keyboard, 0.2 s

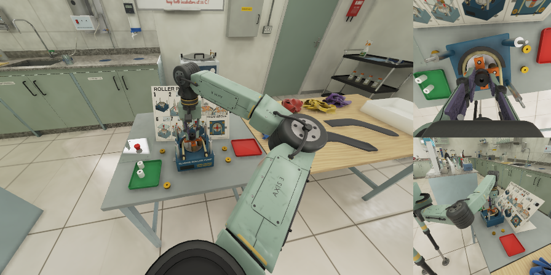R -62 380 473, 0 100 0, 100 0 0, 27. Base. Camera 1311, 0 65 76, 100 0 0

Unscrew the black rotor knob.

> e4 z10
